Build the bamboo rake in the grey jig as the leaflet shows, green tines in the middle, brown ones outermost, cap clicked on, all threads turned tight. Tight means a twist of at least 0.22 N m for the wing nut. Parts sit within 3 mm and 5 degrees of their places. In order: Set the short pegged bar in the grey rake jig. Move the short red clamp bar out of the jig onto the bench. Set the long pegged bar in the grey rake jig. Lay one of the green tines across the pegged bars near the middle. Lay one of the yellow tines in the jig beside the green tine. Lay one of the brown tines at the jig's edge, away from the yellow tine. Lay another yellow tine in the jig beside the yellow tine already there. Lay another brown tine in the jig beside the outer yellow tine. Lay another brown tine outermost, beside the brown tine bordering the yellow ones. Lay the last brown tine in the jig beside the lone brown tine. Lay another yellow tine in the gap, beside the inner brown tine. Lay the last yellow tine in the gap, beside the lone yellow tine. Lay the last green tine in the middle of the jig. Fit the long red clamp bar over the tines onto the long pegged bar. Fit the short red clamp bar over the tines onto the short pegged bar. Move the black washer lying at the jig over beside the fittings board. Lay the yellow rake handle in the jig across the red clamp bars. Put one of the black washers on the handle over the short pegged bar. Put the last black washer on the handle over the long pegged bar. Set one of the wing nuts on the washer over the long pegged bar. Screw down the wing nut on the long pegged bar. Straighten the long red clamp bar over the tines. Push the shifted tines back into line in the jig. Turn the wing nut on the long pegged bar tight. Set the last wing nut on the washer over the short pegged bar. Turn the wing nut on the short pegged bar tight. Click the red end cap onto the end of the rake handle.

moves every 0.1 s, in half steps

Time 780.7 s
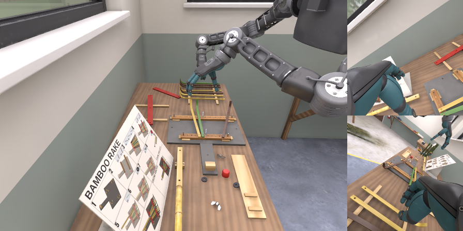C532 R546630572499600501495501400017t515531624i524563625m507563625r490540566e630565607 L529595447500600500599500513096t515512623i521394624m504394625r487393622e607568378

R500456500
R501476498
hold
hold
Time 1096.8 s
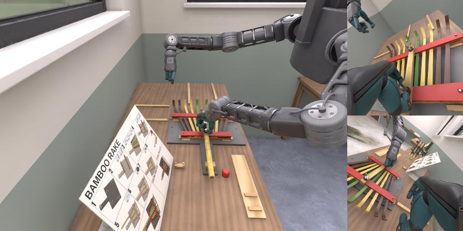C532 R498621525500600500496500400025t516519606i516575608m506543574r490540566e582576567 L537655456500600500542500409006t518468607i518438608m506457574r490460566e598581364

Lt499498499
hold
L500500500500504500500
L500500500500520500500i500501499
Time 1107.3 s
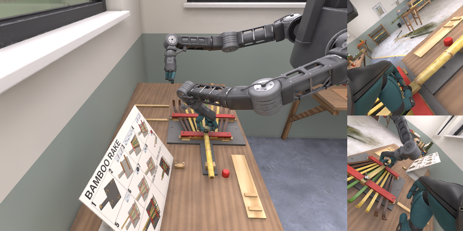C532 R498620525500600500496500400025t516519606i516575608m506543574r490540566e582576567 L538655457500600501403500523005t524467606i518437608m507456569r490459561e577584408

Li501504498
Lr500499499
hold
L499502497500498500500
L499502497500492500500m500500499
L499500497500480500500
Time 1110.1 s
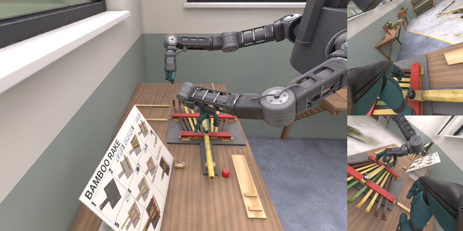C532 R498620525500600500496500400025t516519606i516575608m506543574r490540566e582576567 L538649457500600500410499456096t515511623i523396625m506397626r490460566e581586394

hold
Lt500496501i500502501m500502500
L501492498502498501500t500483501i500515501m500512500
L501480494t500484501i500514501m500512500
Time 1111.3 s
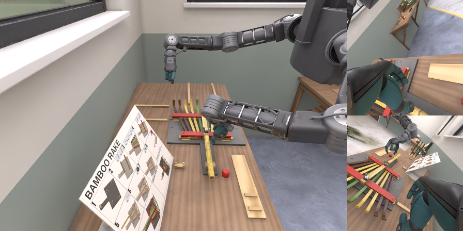C532 R498621525500600500496500400025t516519606i516575608m506543574r490540566e582576567 L546643424483598510436497424045t515483624i524423625m506423625r490460566e609579354

L536528381515458514500t500495499i500503500m500503499
L532536388513462514500t499500500i499500500m500501500
L526546414510470512500t499500500i500499500
L516554443507480508500t500502500i500499500
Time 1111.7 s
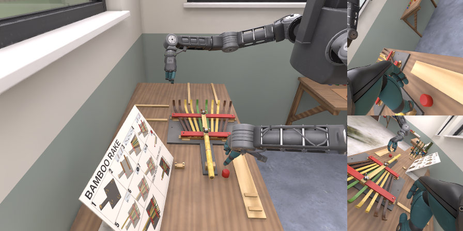C532 R498621525500600500496500400025t516519606i516575608m506543574r490540566e582576567 L552650401470595513459500409043t515482624i523424625m506424625r490460566e629570342

L507552472504490505500
L503540490
L501522498
hold
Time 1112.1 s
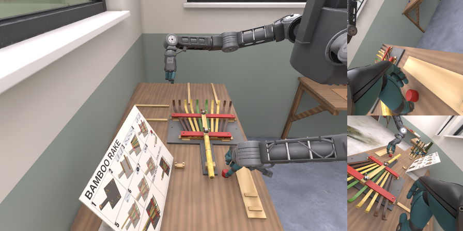C532 R498620525500600500496500400025t516519606i516575608m506543574r490540566e582576567 L553658398468594514463501407044t515483624i524424625m506424625r490460566e630571342

hold
hold
L496510503
L494522504498500499500
L491528504
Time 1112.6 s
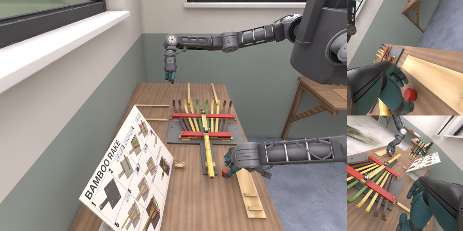C532 R498621525500600500496500400025t516519606i516575608m506543574r490540566e582576567 L552660398468594514463501407044t515483624i524424625m506424625r490460566e629573343

L492524503498502499500t500495500i500505500m500505500
L496514503
L497506501i500505500m500505500
Lt500496500i500505500m500505500
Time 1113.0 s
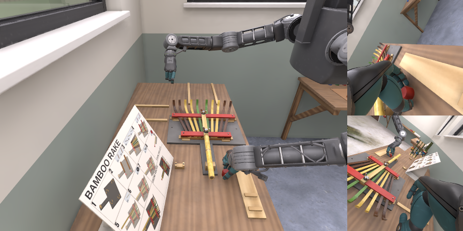C532 R498620525500600500496500400025t516519606i516575608m506543574r490540566e582576567 L551664399468594513462500408035t515479624i524429625m506429625r490460566e628576344

L500500500i500504500m500505500
Lt500497500i500505500m500505500
Lt500496500i500505500m500505500
Li500505500m500505500
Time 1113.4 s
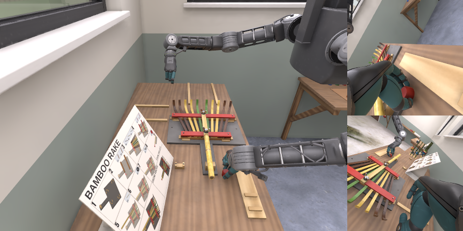C532 R498620525500600500496500400025t516519606i516575608m506543574r490540566e582576567 L551664399468594513462500408027t515476624i524434625m506435626r490460566e628576344

Lt500499500i500501500m500501500
Lt501491498i499503499m500503498r500500499
Lt502483496i499507498m499507497r500500497
Lt502478494i499510497m499510496
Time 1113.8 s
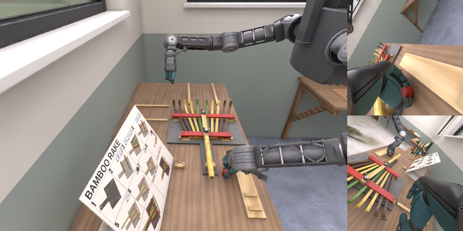C532 R498620525500600500496500400025t516519606i516575608m506543574r490540566e582576567 L551664399468594513462500408023t515474624i524435625m506436625r490459564e628576344

Lr500500497
Lt501479494i498512497m500511496r500500497
hold
Li498512496r500500497
hold
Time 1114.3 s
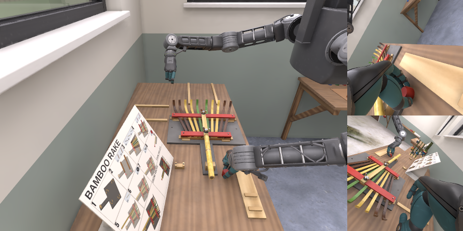C532 R498620525500600500496500400025t516519606i516575608m506543574r490540566e582576567 L551664399468594513462500408023t515474624i523436626m506437625r490459560e628576344

Lr500499497
hold
hold
L500498500t502478493i499511497r500499498
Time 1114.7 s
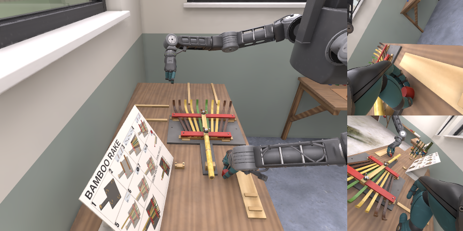C532 R498620525500600500496500400025t516519606i516575608m506543574r490540566e582576567 L551664399468594513462500408023t515474624i523436625m506437625r490458557e628576344

L500488500
L500474500
L498454499
L498434499500498500500
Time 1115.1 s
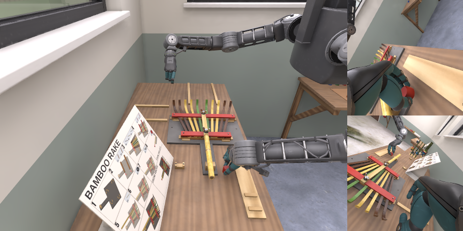C532 R498620525500600500496500400025t516519606i516575608m506543574r490540566e582576567 L551657399468594513462500407022t515473624i524436626m506437625r490458556e629573343

L496406498502496496500
L496386495503492490500
L489380490508482479500
L485390486513470466500
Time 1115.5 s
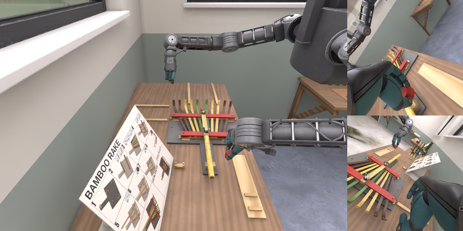C532 R498620525500600500496500400025t516519606i516575608m506543574r490540566e582576567 L550634397477596514471507405022t515473624i524436626m506437625r490458556e632565340

L479426480518458455500
L475464478521452450500e478508507
L476492477523450447500e475518510
L476500477521450446500e472518511
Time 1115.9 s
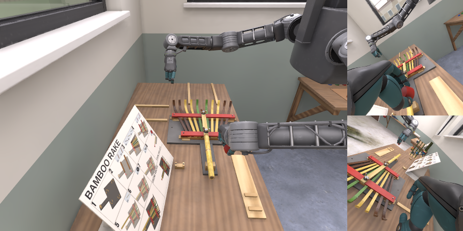C532 R498621525500600500496500400025t516519606i516575608m506543574r490540566e582576567 L547627393506597525510525404022t515473624i524436626m506437625r490458556e628565341

L477504475521450446500
L475504474521450446500
L478506473521450446500
L480506474520450447500
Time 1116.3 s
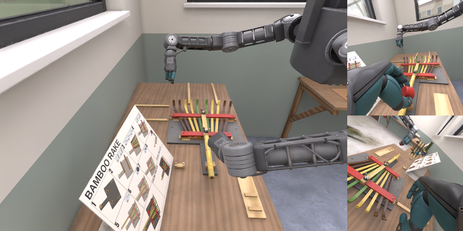C532 R498620525500600500496500400025t516519606i516575608m506543574r490540566e582576567 L543627389530584545552526419022t515473624i524436626m506437625r490458556e624570343

L480506474520450447500
L481506472521450446500
L482506473521450446500
L482506473520450447500
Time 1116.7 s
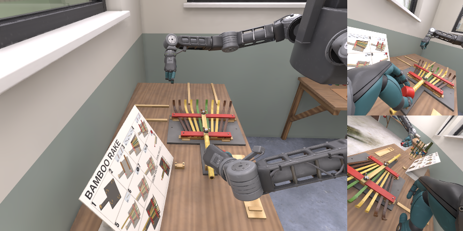C532 R498620525500600500496500400025t516519606i516575608m506543574r490540566e582576567 L539627384538562569584509446022t515473624i524436626m506437625r490458556e623572344

L484506474520450447500
L484508474521450446500
L483514476521450446500t503479494i498512496m499510496r500499500e517510497
L485528477520452447500e521524502
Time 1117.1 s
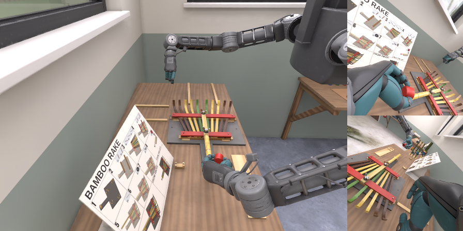C532 R498621525500600500496500400025t516519606i516575608m506543574r490540566e582576567 L535629380529537588595479477022t515474624i524436626m506437625r490457556e626573344

L489564481516458455500e514544512
L492596485514466464500e501568525
L495608493509478478500e492582538
L497598496504488488500e486580545
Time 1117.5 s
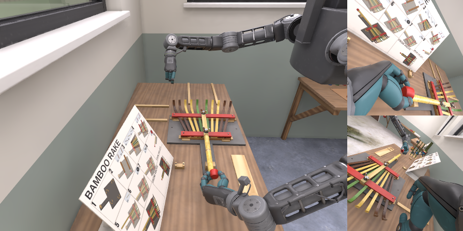C532 R498620525500600500496500400025t516519606i516575608m506543574r490540566e582576567 L533647377517523596591459494022t515474624i524436626m506437625r490457556e626586348

L498572499
L500546500
L498520499500500500500
hold
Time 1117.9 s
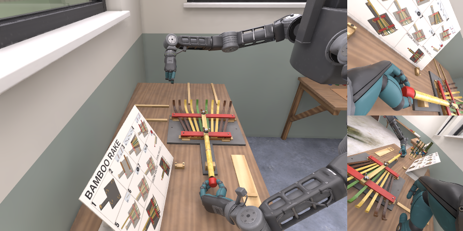C532 R498620525500600500496500400025t516519606i516575608m506543574r490540566e582576567 L533655377516523596590458495022t515474624i524436626m506437625r490457556e623594354

hold
hold
L501500503497502501500t502475491i498514495m500511495
L499500506t503472490i497516495m500513495
L498498508496504500500t503471489i497516494m500513494
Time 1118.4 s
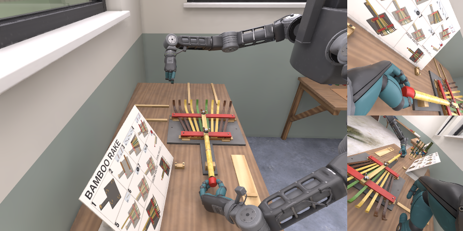C532 R498621525500600500496500400025t516519606i516575608m506543574r490540566e582576567 L533655378517524596591458495022t515473624i524436625m506437625r490457556e623594354

L497498510
L500500509
L502502510
L503500513
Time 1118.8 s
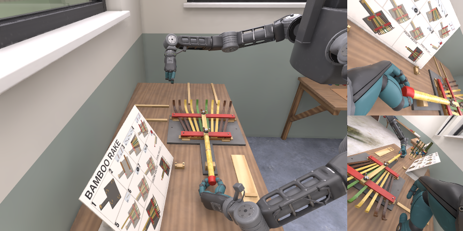C532 R498620525500600500496500400025t516519606i516575608m506543574r490540566e582576567 L533655380518525595590458494022t515473624i523436625m507437625r490457556e624593354

L500498513
L500500513
L501500512
hold
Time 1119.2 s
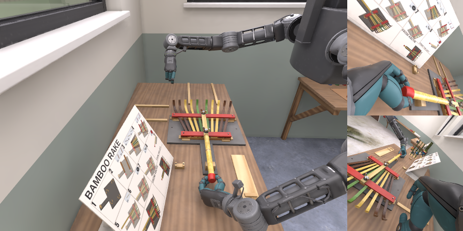C532 R498620525500600500496500400025t516519606i516575608m506543574r490540566e582576567 L533655382518525595590458494022t515473624i523436625m507437625r490457556e625593353

hold
hold
L501502507
L500502513503500499500
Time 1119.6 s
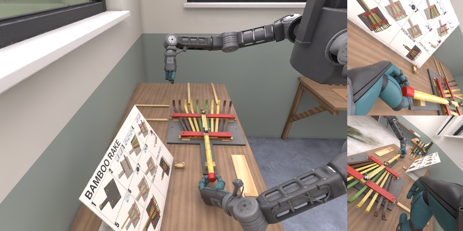C532 R498620525500600500496500400025t516519606i516575608m506543574r490540566e582576567 L533655383518525595590458494022t515473624i523436625m507437625r490457556e625593353

L502502519
L502502519
L503502521502500501500
L502502528502500501500
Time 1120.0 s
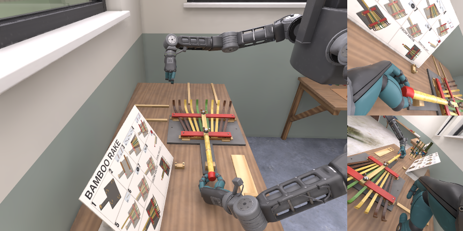C532 R498621524500600500496500400025t516519606i516575608m506543574r490540566e582576567 L533655385517524595590458495022t515474624i523436625m507437625r490457556e626594353

L502504532
L502504535
L502504535
Li499514496m499513495
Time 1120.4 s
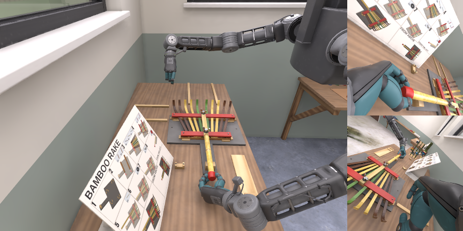C532 R498621523500600500496500400025t516519606i516575608m506543574r490540566e582576567 L533655385516525595590458495022t514474624i523437625m506438624r490457556e627594353

hold
hold
L502504528
L502504519
L501504512
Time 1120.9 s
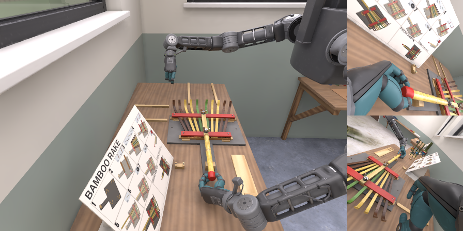C532 R498621524500600500496500400025t516519606i516575608m506543574r490540566e582576567 L533655385517524595590458495022t514474624i524437625m506438624r490457556e626594353

L501502503
L500502496
L500500491
L500500491
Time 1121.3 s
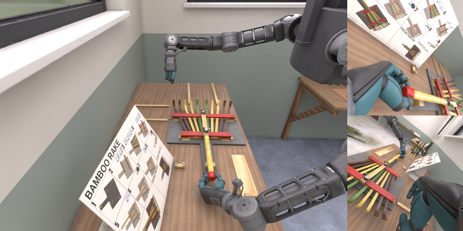C532 R498620525500600500496500400025t516519606i516575608m506543574r490540566e582576567 L533655384518524596590458494022t515474624i525437625m506438625r490457556e625594354

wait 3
Lt501485496i498507498m500507497
Lt500501500i500501500m500501500
Lt500502500i500498500m500498500
Lt500503500i500496500m500496500
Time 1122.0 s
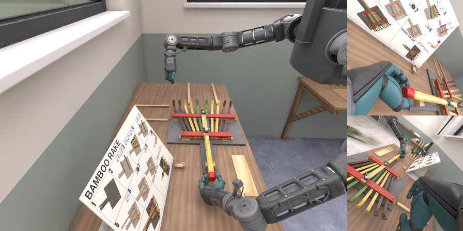C532 R498620525500600500496500400025t516519606i516575608m506543574r490540566e582576567 L533655384517524596591458494026t515476624i525435626m506436625r490457556e625594354

Lt500508500i500489500m500489500r500501502
Lt500510500i500487500m500487500r500501505
Lt500506500i499492500m500491500r500501505
Lt500501500r500501505
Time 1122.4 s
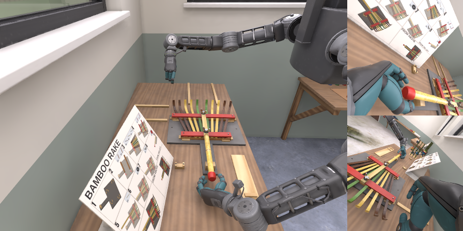C532 R498620525500600500496500400025t516519606i516575608m506543574r490540566e582576567 L533655383518524596590458494047t515485624i524423626m506423625r490458560e625594354

Lr500501505
Lr500501504
Lr500501503
hold
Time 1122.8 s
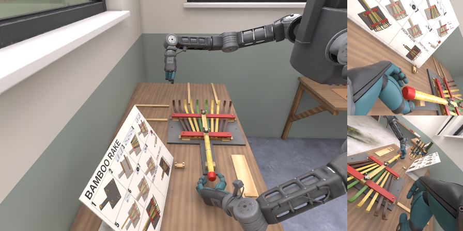C532 R498620525500600500496500400025t516519606i516575608m506543574r490540566e582576567 L533655383518524596590458494047t515484624i524423626m506423625r490460566e625594354

L497498492
L497494480
L493486465t500512500i500488499m500488500
L491472451t500523500i500477500m500476500
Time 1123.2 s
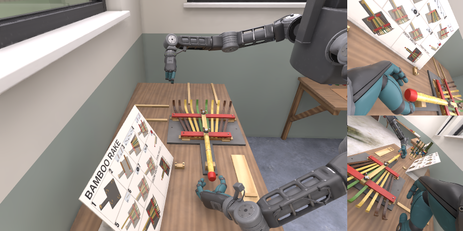C532 R498620525500600500496500400025t516519606i516575608m506543574r490540566e582576567 L532653378518524596590458494061t515491625i524415626m506415626r490460566e624594354

L491452448t500524499i500477499m500474500
L490428457t500517498i500487499e501460476
L493414465i500493498
L495410470i500497499
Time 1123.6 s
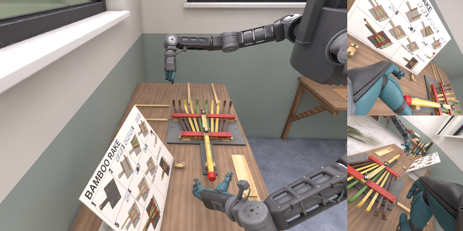C532 R498620525500600500496500400025t516519606i516575608m506543574r490540566e582576567 L531639370518524595590458494096t515512623i524396625m506394625r490460566e623587350

L497424476
L497446483
L498470490
L499488497
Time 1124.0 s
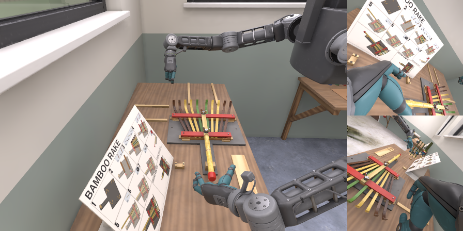C532 R498620525500600500496500400025t516519606i516575608m506543574r490540566e582576567 L530629366518524595591458494096t515513623i523397625m506394625r490460566e625582347

hold
L500500500
hold
hold
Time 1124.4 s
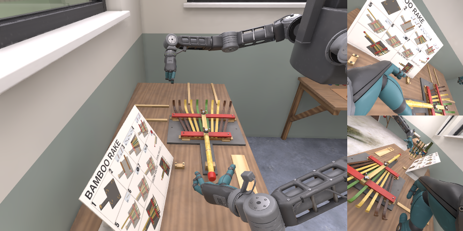C532 R498620525500600500496500400025t516519606i516575608m506543574r490540566e582576567 L530629366518524596590458494096t515513623i523397625m506394625r490460566e625581347

hold
hold
hold
hold
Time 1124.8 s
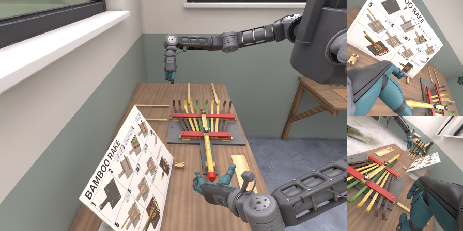C532 R498620525500600500496500400025t516519606i516575608m506543574r490540566e582576567 L530629366518524596590458494096t515513623i523397625m506394625r490460566e625581347

done
